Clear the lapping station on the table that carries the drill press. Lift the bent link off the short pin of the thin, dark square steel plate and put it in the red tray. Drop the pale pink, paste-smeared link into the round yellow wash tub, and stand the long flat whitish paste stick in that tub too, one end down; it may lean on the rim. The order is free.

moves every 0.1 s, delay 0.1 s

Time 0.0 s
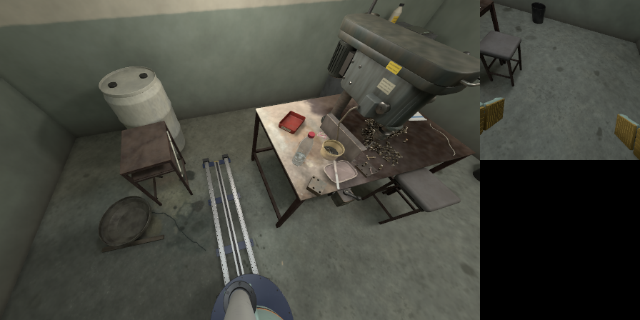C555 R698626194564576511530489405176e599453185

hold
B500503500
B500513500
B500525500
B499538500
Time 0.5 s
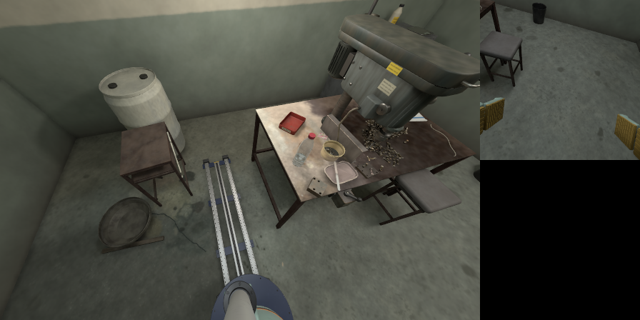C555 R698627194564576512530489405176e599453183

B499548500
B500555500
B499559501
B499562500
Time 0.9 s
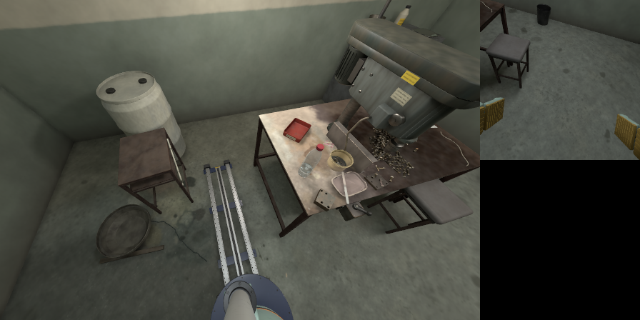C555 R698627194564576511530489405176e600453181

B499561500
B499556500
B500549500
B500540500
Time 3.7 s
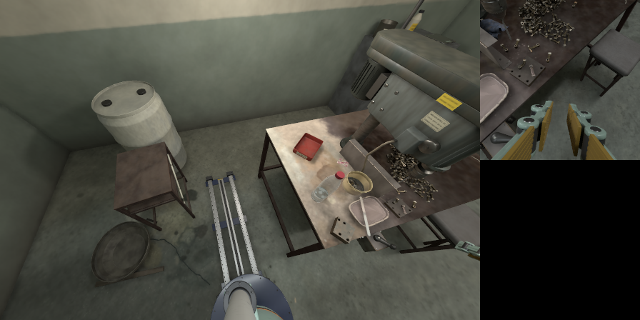C555 R705664266528587541578504438027e634481216

R504524548499488500500
R504525548498489500500
R505525548497489500500
R505523547497490499500
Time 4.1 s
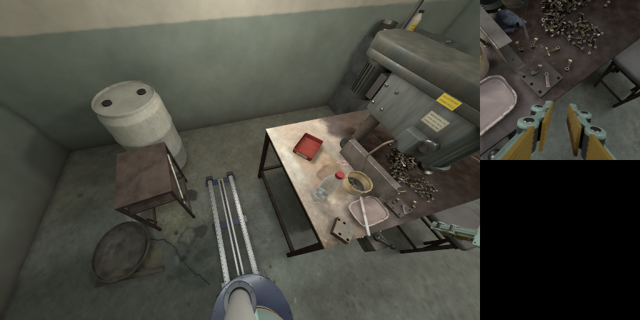C555 R706675286519589541588503452027e640492230

R504520543498491498500
R503515534499493498500
R503510524499495498500
R502504512
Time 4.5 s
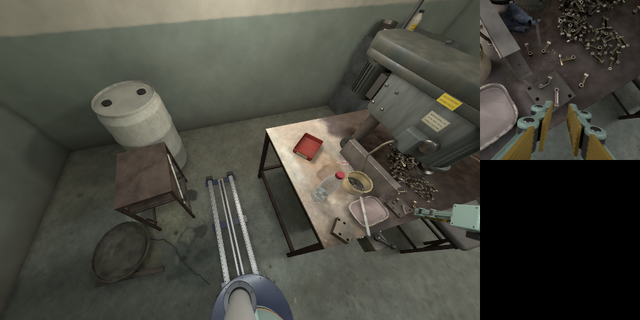C555 R708683302515591539593501463027e643503243

hold
hold
R501500499501500500500
hold
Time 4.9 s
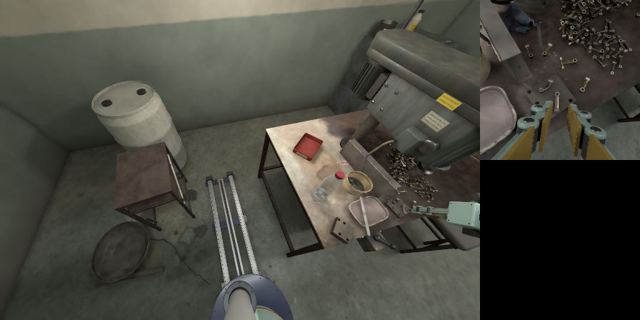C555 R708684304515591539593500464027e643504245

hold
hold
hold
R500506504500498500500
R500512507500495500500
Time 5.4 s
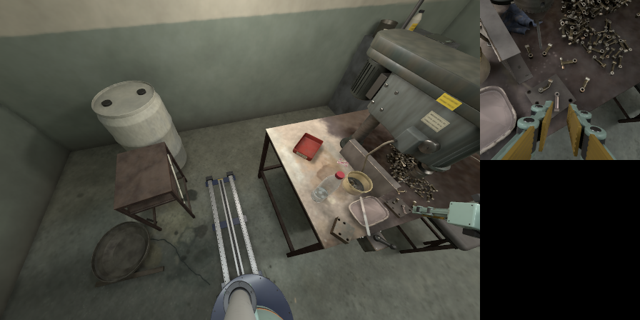C555 R708684304515591539593500464027e644504245

R501521511500492500500
R502524512500491500500
R502524510
R502521507501498500500
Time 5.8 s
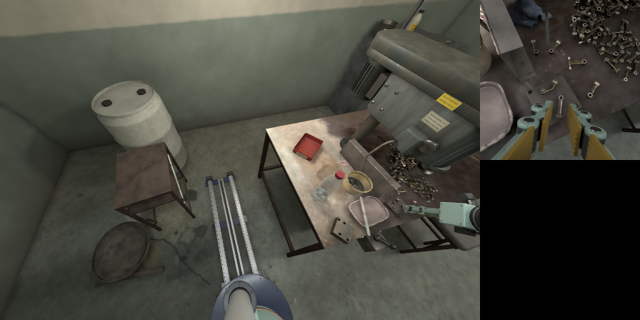C555 R708693308510591540597500475027e647512248

R501515503
R501512501
R500506500
hold
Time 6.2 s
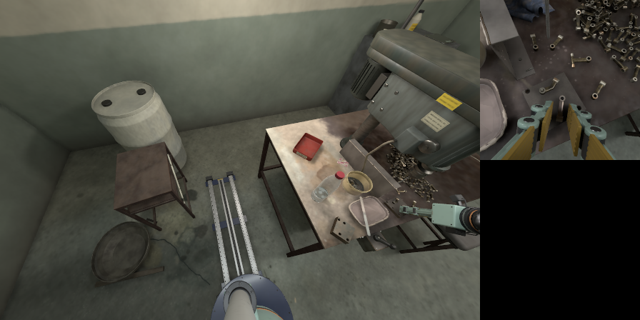C555 R709699310510591541597501476027e651518250

hold
hold
hold
R500500500500500500473
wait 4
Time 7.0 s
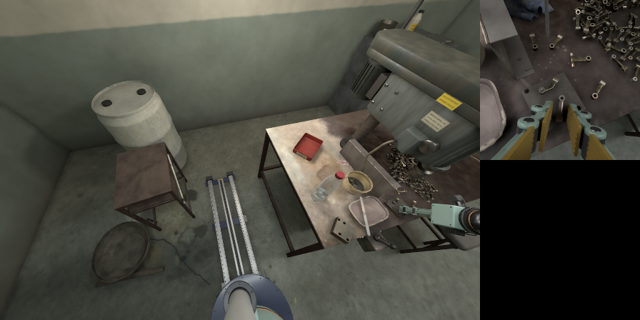C555 R709700310510591541597500476027e651519250

hold
hold
hold
hold
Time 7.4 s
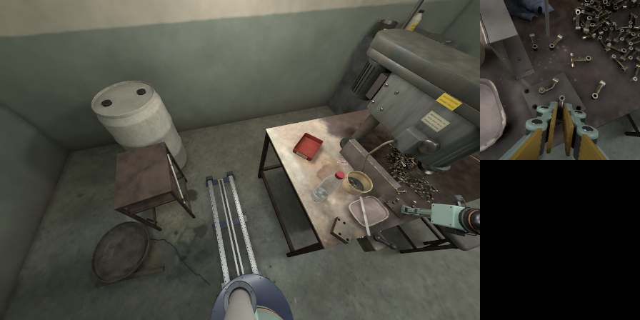C555 R709700310510591541597500476010e651519250

hold
R498489500500501499500
R494478500500502499500
R481469501500503500500
R469468502499503501500
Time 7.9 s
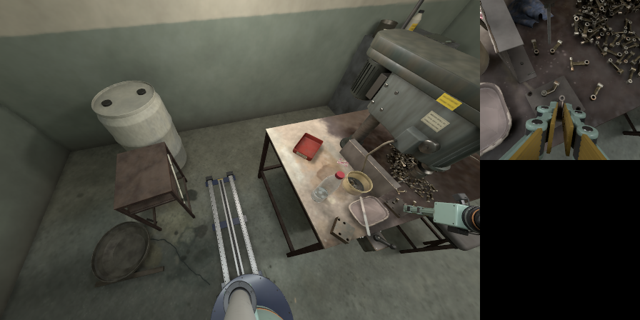C555 R707693310512590542596499473010e649515249

R457469502499502502500
R452471504498501503500
R451476509
R450479516498500503500
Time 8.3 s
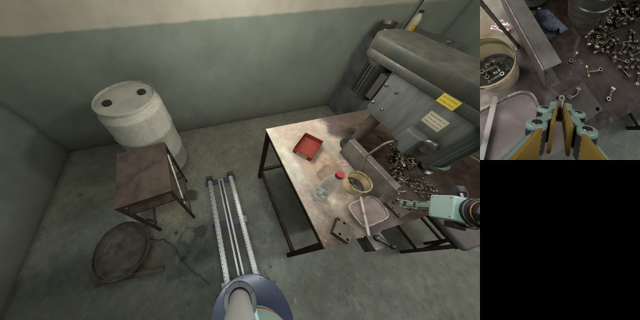C555 R690680311513591540595500470010e636499250

R454486527499499502500
R459492537
R466500545500498501500
R471503548501497500500
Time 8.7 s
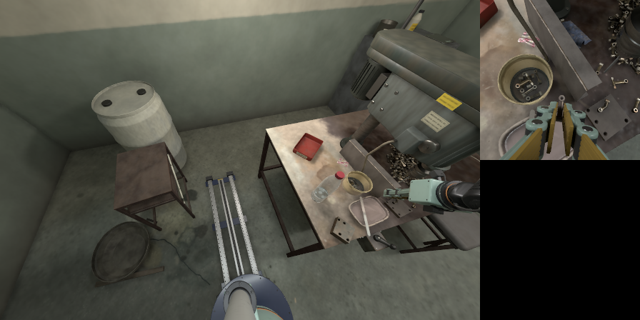C555 R672675324512591539595501470010e623491258

R479506548
R483507546502498500500
R488506536
R494504525502499499500
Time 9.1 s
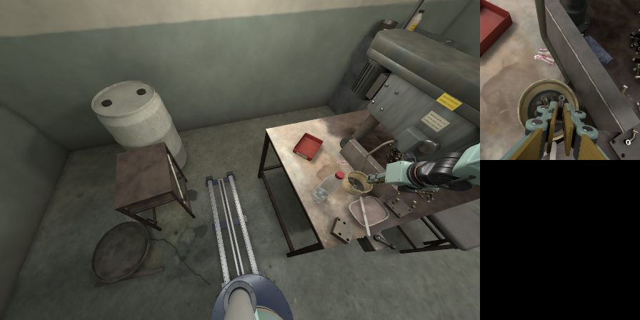C555 R663678343511591539596500473010e616494271

R498501513
hold
hold
hold
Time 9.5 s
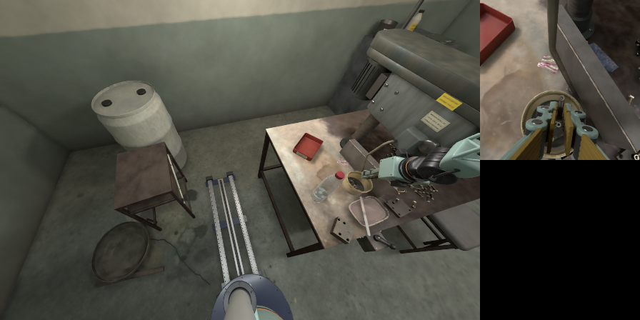C555 R662678348511591540596500473010e614496276

hold
hold
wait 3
R501508500
R501515501
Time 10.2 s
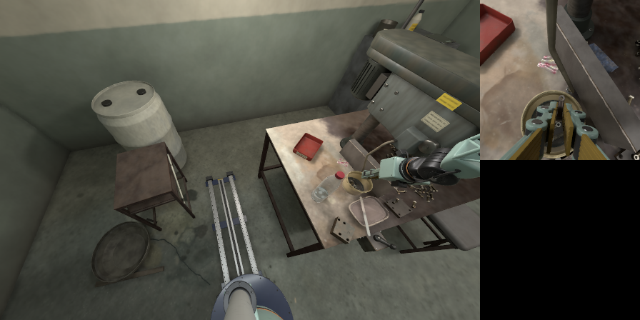C555 R662679348511591541596500473010e614496275

R501521502
R500521502
R500519502
R501515501
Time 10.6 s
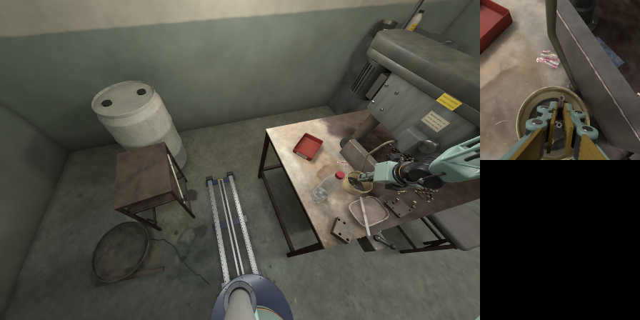C555 R662688348511591540596500474010e617502279

R500507500
hold
hold
hold
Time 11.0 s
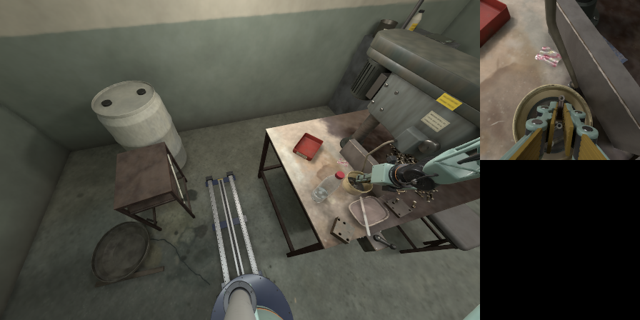C555 R662690349511591541596500473010e619506280

R500501500500500500510
hold
R500500500
hold
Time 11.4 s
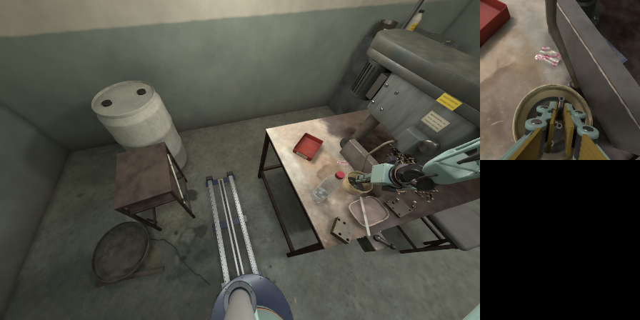C555 R662691349511591541596500473017e619506280

hold
hold
R500490500501501500505
R501479499502502499500
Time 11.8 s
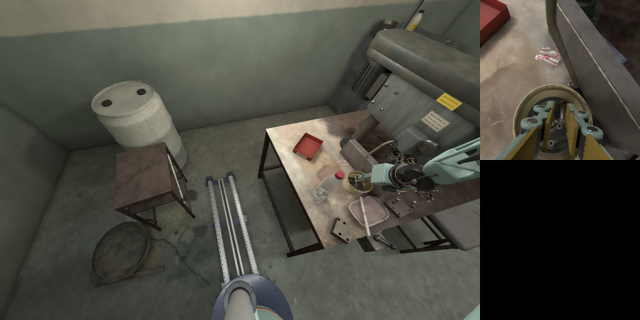C555 R662690349511591541596500473024e619506280

R504468491502503499500
R508467482502505499500
R513477468501507500500
R518490458499509501500
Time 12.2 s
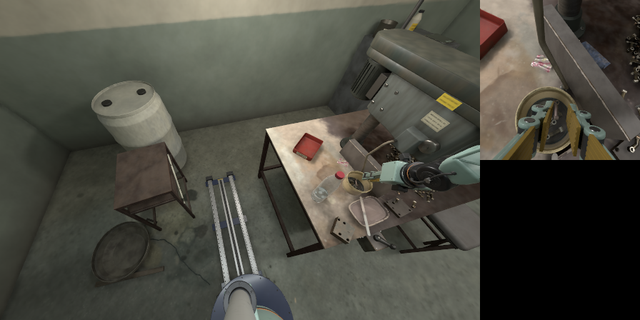C555 R664677344516589543595499467026e615496274

R522499452499510502500
R522500451499510502500
R527504455499511501500
R533509461499511501500
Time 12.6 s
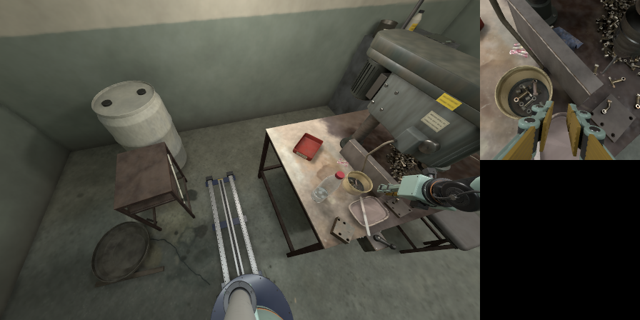C555 R674676324520589540589501454026e620492263

R539517474499510500500
R543523487499509499500
R542526502500508498500
R538525510500506497500
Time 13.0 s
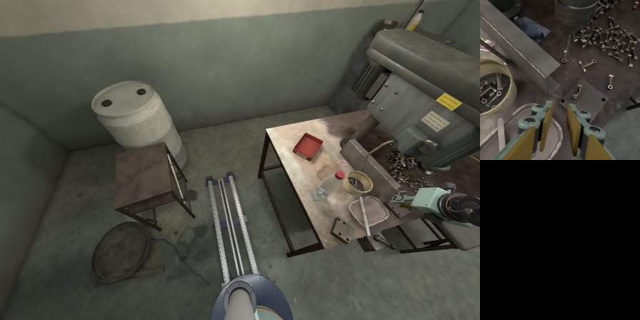C555 R689684314524590537582502442026e630497257

R529519513501504497500
R519512511501502497500
R511504506
hold
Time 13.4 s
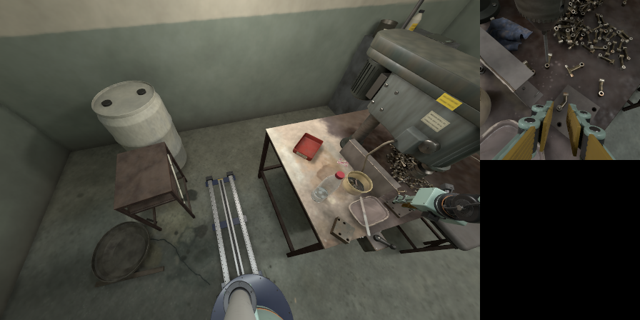C555 R700692318527589537579501439026e637508260

hold
hold
hold
R500500501
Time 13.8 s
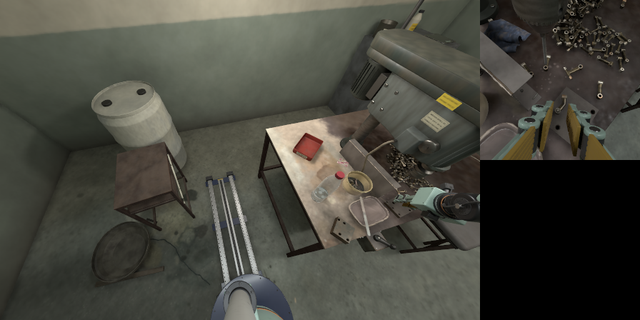C555 R700691318528588537579500439026e637508261

hold
R500500502
hold
hold
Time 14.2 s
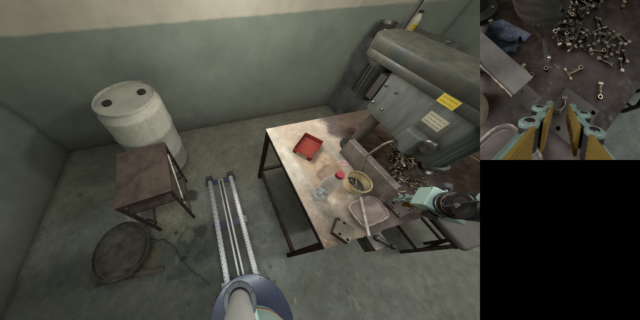C555 R700691319529588537579500439026e637508261

hold
R503505502
R505511505
R505515507
R504514506500500499500
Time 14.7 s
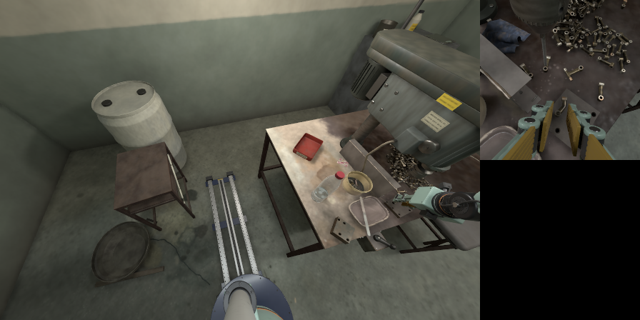C555 R701694320528588537579500439026e638511262

R503511503
R502511501
hold
hold
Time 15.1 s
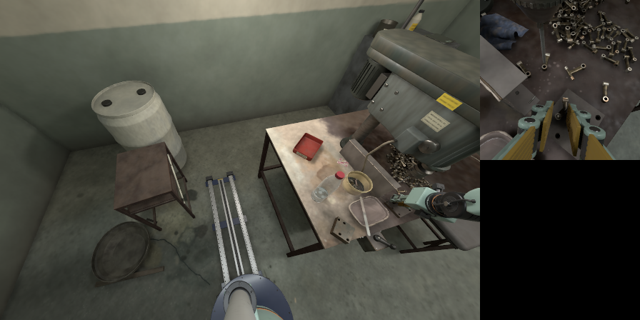C555 R703699322529588537579500439026e640516264

hold
R500500500
hold
hold
hold
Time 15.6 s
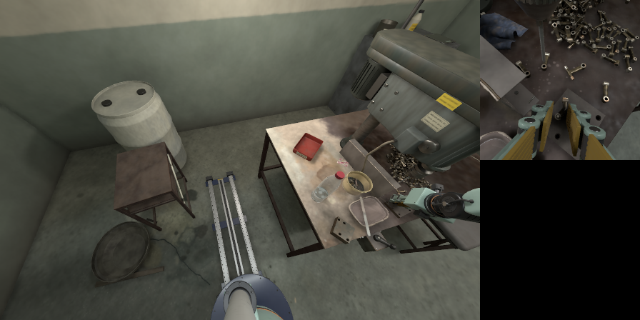C555 R703700322529588537579500439026e640516264

R500500499
hold
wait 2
R499500501500500501474
R498500502
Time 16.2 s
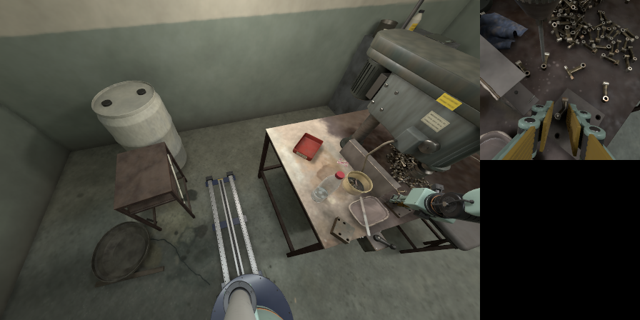C555 R703700321529588537579500439026e640516264

R498500501500500500500
hold
R500500500
hold
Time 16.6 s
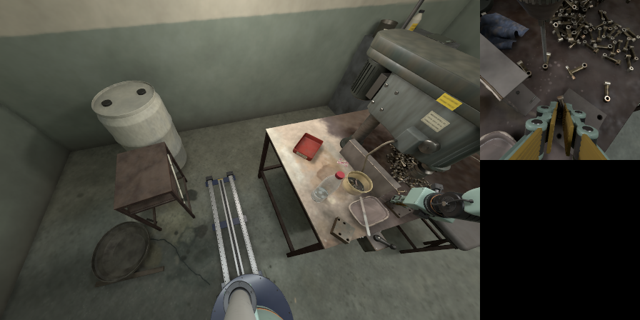C555 R702700322529588537579500439011e640516265

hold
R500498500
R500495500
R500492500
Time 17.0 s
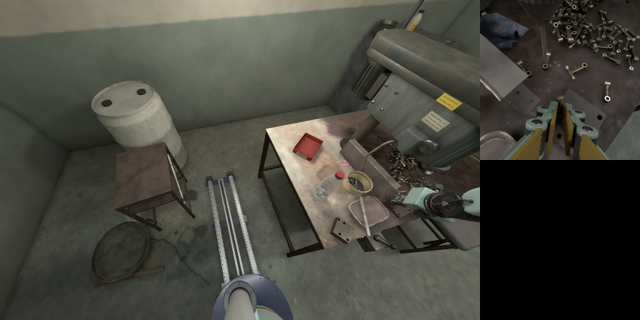C555 R702699322529588537579500439010e640516265

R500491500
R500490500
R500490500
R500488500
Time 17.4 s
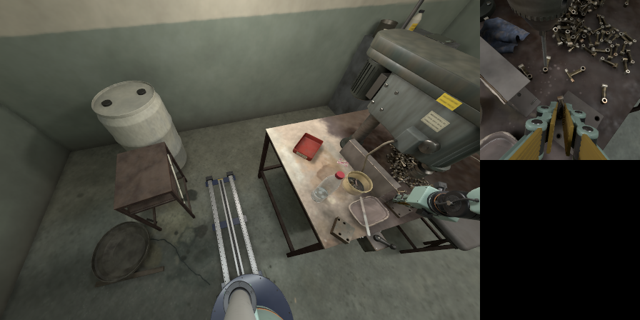C555 R702696322529588537579500439011e639513264

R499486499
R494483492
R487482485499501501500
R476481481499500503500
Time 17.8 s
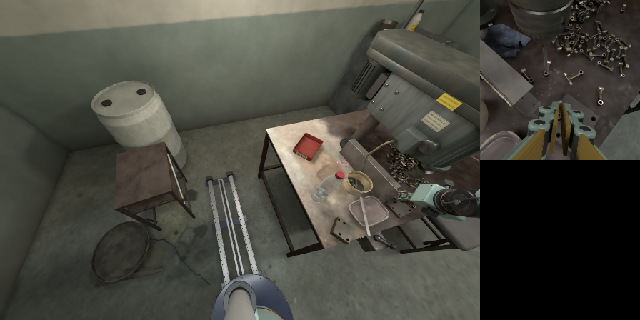C555 R701690321529588537579500439000e636507261

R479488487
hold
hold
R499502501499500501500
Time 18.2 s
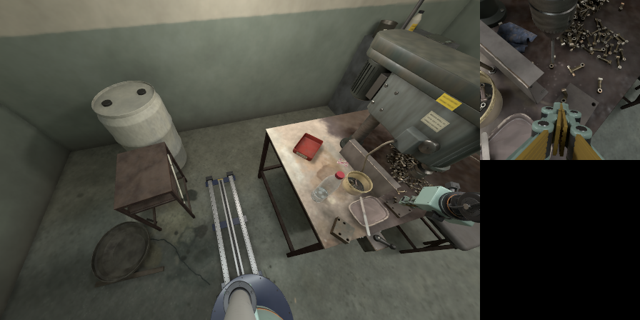C555 R695684315527589537579501438000e632500258

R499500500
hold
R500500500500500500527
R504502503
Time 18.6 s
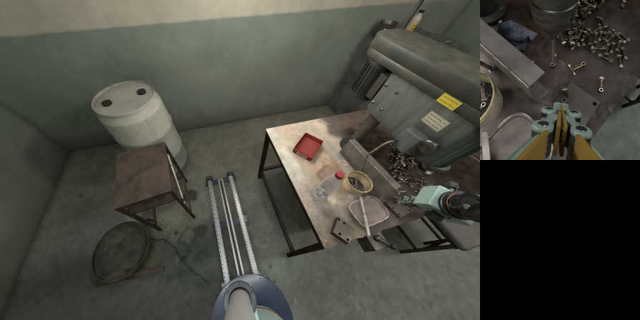C555 R694684316527589536579501438000e632501258

R510506507501500499500
R513509508501500498500
R513508508
R509504505
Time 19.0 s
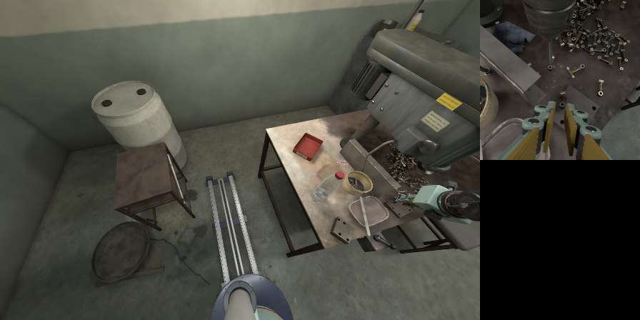C555 R698687318528589537579501438025e634504260

R504502502
hold
hold
hold
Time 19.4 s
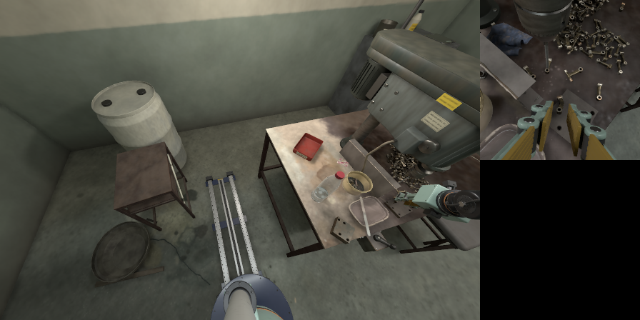C555 R700688319528589537579500438027e635506260

hold
R503505503500500499500
R505511506
R505516506
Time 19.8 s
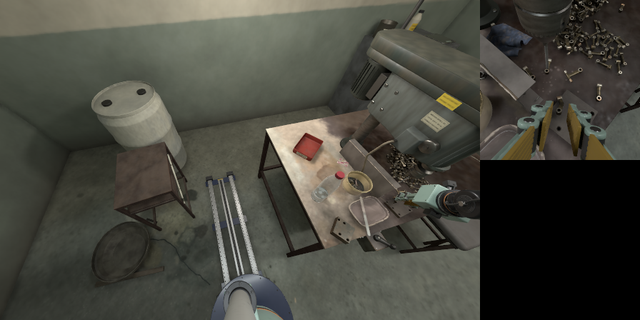C555 R700688320529588537579500438027e636506261

R504514505
R502513503
R502511502
R501506501
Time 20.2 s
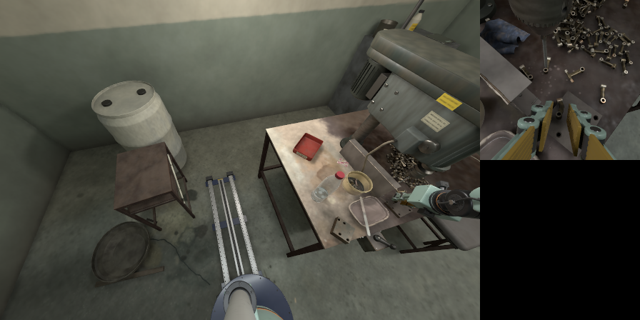C555 R702695322529588537579500438027e638512263

hold
hold
hold
R500500500500500500473
